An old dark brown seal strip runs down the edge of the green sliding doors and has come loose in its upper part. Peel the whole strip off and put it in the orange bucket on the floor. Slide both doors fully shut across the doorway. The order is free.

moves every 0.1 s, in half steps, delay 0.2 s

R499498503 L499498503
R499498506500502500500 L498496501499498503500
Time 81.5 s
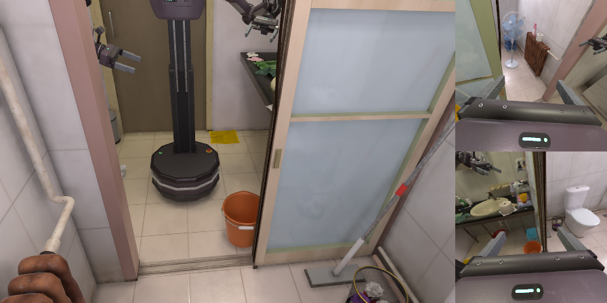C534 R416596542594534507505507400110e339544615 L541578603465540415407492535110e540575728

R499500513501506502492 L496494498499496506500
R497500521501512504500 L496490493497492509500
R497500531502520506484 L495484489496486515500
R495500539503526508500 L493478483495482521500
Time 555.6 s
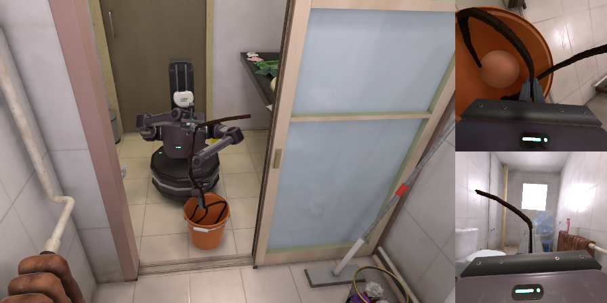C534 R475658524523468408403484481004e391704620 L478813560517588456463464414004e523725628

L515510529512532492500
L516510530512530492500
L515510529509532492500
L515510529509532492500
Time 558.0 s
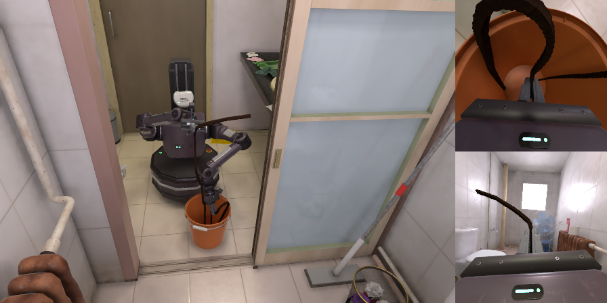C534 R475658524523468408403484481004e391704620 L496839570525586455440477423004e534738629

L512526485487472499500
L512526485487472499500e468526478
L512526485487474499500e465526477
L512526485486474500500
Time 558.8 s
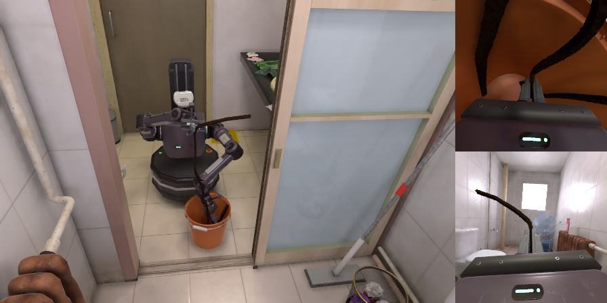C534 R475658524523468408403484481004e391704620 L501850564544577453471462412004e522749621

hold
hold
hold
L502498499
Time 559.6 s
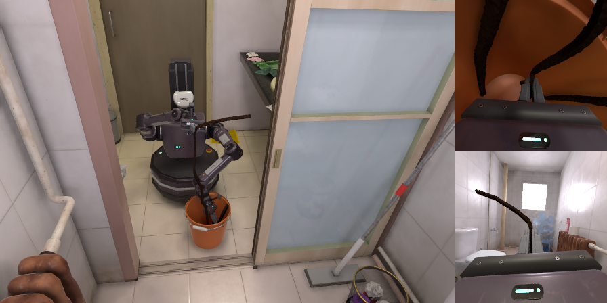C534 R475658524523468408403484481004e391704620 L501850564544576453471462412004e522749621

hold
hold
hold
hold
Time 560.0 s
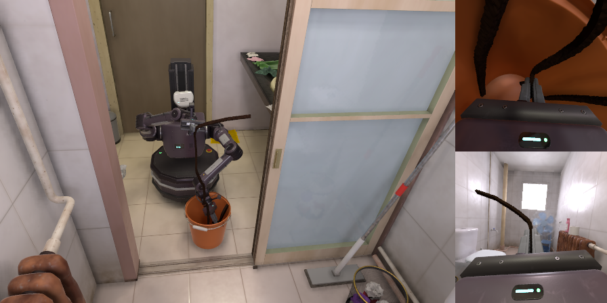C534 R475658524523468408403484481004e391704620 L501850564544576453471462412004e522749621

hold
hold
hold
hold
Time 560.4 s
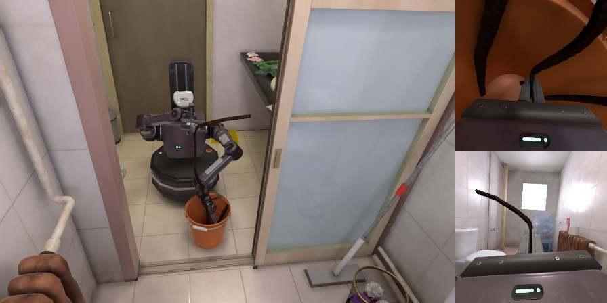C534 R475658524523468408403484481004e391704620 L501850564544576453471462412004e522749621

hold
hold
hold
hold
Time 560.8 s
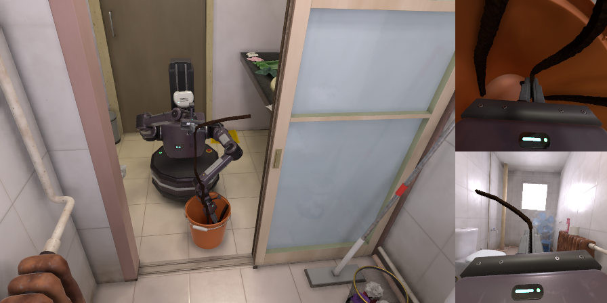C534 R475658524523468408403484481004e391704620 L501850564544576453471462412004e522749621

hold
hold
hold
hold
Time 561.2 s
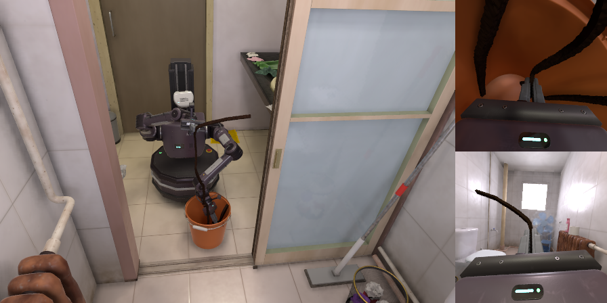C534 R475658524523468408403484481004e391704620 L501850564544576453471462412004e522749621

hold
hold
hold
L497504499496488508500
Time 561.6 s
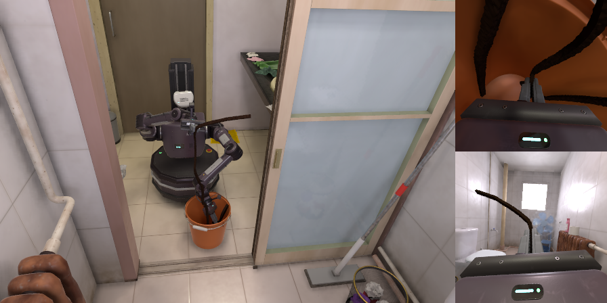C534 R475658524523468408403484481004e391704620 L501850564544576453471462412004e522749621

L493508500492476513500
L493508500491472516500
L493506500491470516500
L494508502491470516500
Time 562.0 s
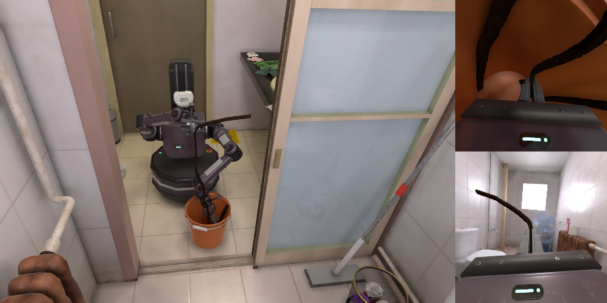C534 R475658524523468408403484481004e391704620 L500852564544578455486456411004e521752621

L491508501491472516500
L492508498490472514500
L492508498490472514500
L493508500492472513500
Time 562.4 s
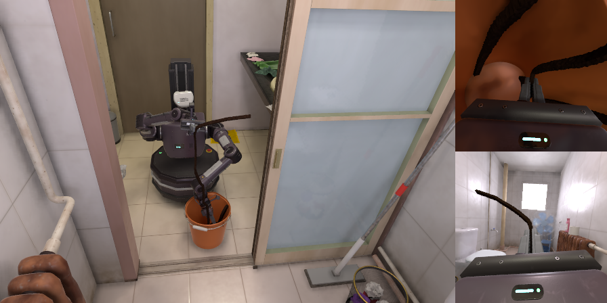C534 R475658524523468408403484481004e391704620 L498854564544580460511450414004e520756620

L491508501492470513500
L492506498490470514500
L492508498490470514500e493512497
L493508500490470514500e491508497
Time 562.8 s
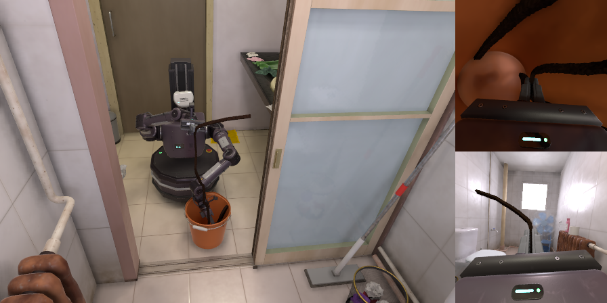C534 R475658524523468408403484481004e391704620 L496856563545582464534447422004e519760620

L491508501492470513500e493510497
L491506501492472513500
L493510500492472513500e489512498
L499524498497482509500e489512498
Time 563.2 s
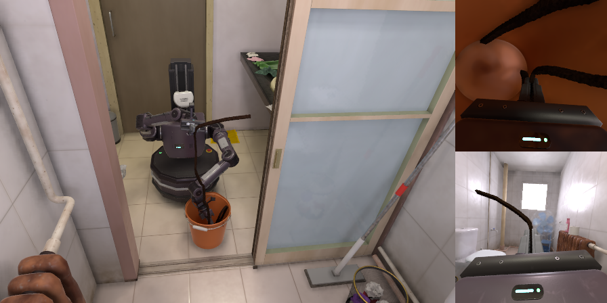C534 R475658524523468408403484481004e391704620 L494858563544584469555447436004e517762619

L504536499503494505500
L506542501506498506500
L506542501506498506500
L506542498504498507500
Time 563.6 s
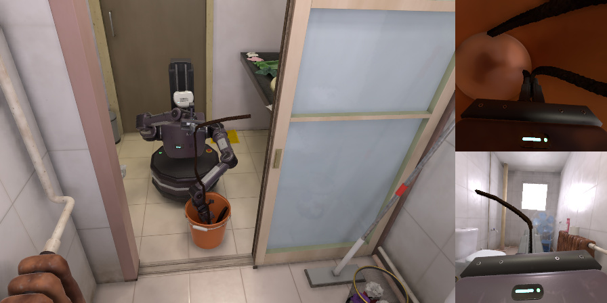C534 R475658524523468408403484481004e391704620 L495865563542587473563451440004e515765619

L507542500506498508500
L507542500507498507500
L507540500506498506500
L503524501
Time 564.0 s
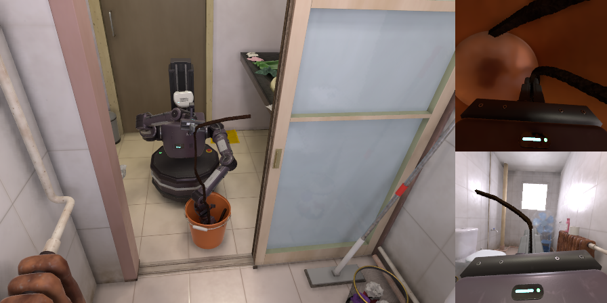C534 R475658524523468408403484481004e391704620 L496875563538590478566457439004e514771620

hold
hold
hold
hold
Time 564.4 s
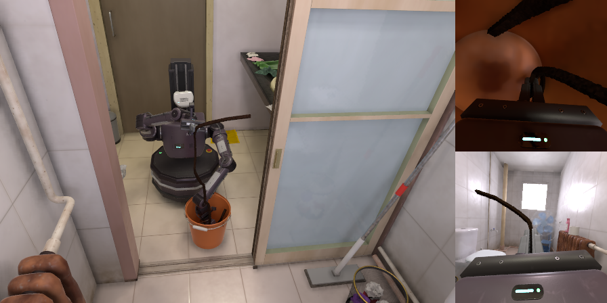C534 R475658524523468408403484481004e391704620 L497878563537591480567459438004e514773620

hold
hold
hold
hold
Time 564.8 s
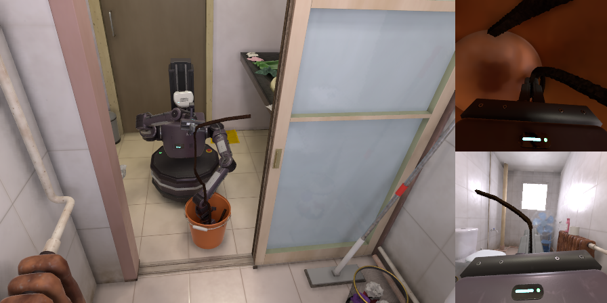C534 R475658524523468408403484481004e391704620 L497878563537591480567459438004e514772620

hold
hold
L501500502501500502532
hold
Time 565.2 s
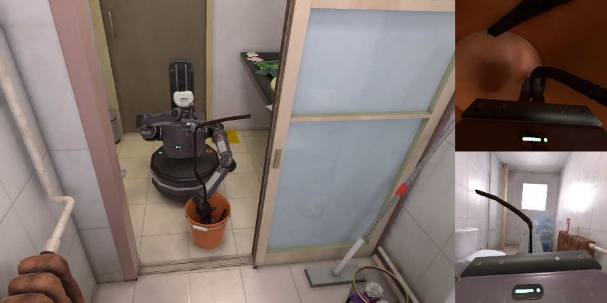C534 R475658524523468408403484481004e391704620 L497878563537591480567459438004e514772620

hold
hold
hold
hold
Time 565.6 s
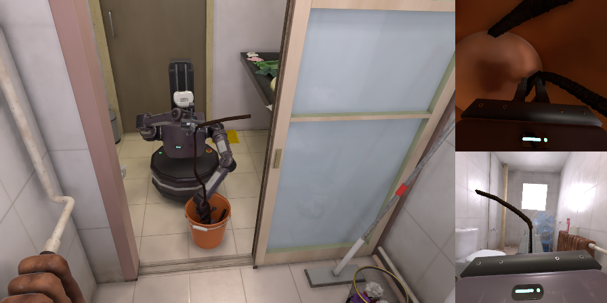C534 R475658524523468408403484481004e391704620 L497878563537591480567459438032e514772620

hold
hold
hold
hold
